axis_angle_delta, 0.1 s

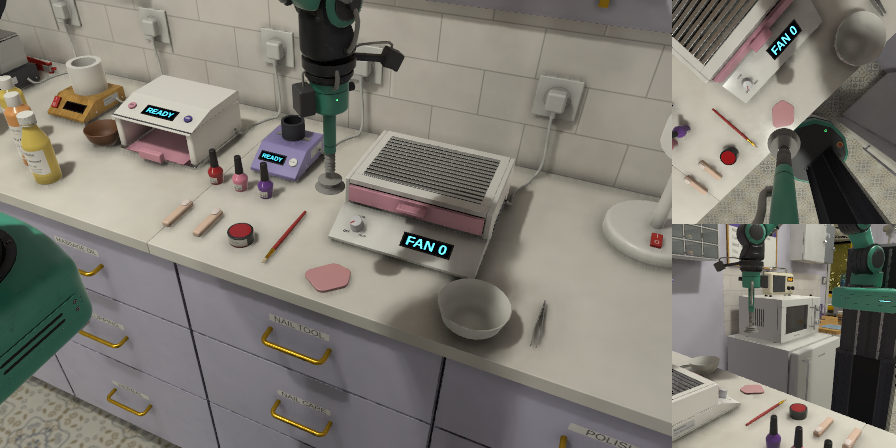R 505 -175 192, 0 0 -100, -66 -75 0, 40. Camera -121 -480 672, 71 33 -62, 43 -91 0

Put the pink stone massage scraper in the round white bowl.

position: 0.0 0.0 -1.7; rotation: 0.19 -0.98 -0.05 0.1
